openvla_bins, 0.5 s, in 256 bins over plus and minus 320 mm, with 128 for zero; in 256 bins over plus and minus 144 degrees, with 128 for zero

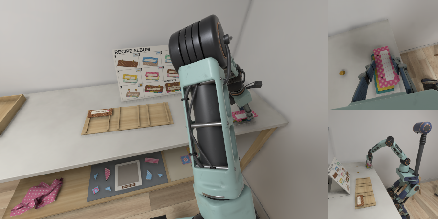R 414 11 754, 56 52 65, 23 65 -72, 55. Base. Camera 580, 0 -74 -68

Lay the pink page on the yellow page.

122 127 132 128 128 128 91 128 128 128
